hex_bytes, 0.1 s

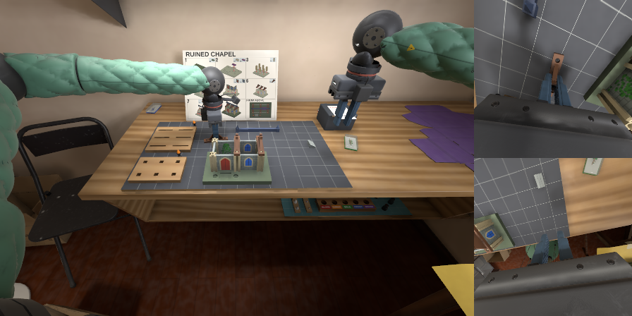R 299 281 492, 0 100 0, 100 0 0, 19. L -83 429 635, 0 100 0, 17 0 -99, 8. Camera 463, 0 65 76, 100 0 0

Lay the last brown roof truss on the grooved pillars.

800800800800800800D4E800800800800800800FFF
